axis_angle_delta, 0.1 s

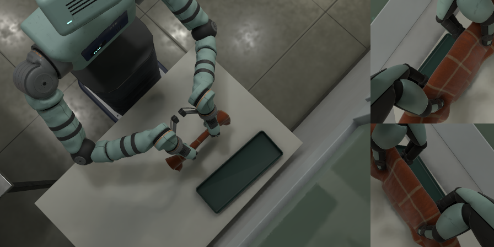R 540 -67 120, -1 0 -100, 98 20 -1, 8, tips 14 23 105, 18 46 106, 3 42 105. L 541 50 118, -2 0 -100, -98 22 2, 1, tips 13 -31 104, 18 -46 104, 3 -43 104. Base. Camera 579 -125 1451, -9 9 -99, 72 70 0

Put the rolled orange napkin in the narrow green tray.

right position: 0.0 0.0 -1.9; rotation: -0.95 -0.15 0.28 0.2; gripper: 0.0; thumb: -0.1 0.8 -0.2; index: -0.1 -0.8 -0.2; middle: 0.0 -0.2 -0.1
left position: -0.1 -0.1 -1.9; rotation: 0.32 -0.93 -0.17 0.2; gripper: 0.0; thumb: 0.0 -0.2 0.0; index: 0.0 0.2 -0.1; middle: 0.0 0.1 0.0
base: 0.0 0.0 0.0
